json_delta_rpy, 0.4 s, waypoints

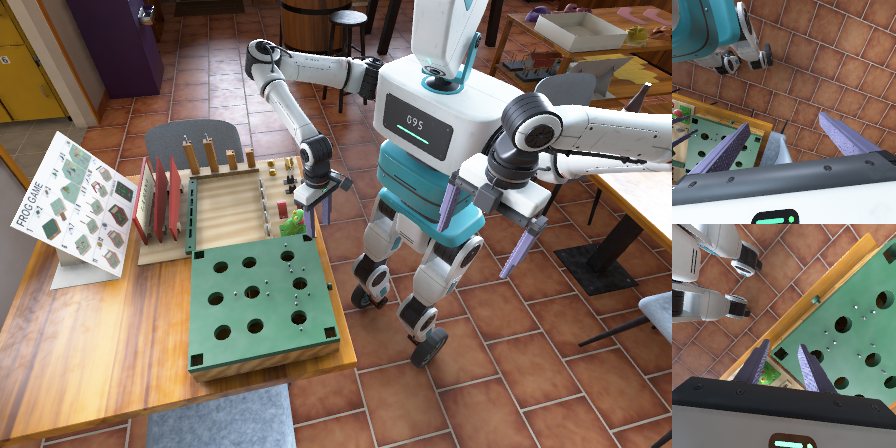R 362 -103 163, 0 1 -100, 98 17 0, 54. L 319 304 418, 0 0 -100, 0 100 0, 128. Base. Camera 807 465 939, -46 -51 -73, -76 65 2

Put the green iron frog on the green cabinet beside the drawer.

{"right": {"position": {"x": -7.7, "y": -65.7, "z": 17.3}, "rotation": {"roll": -0.6, "pitch": 0.1, "yaw": 17.5}, "grip": 0.55}, "left": {"position": {"x": 0.0, "y": 0.1, "z": 0.5}}}
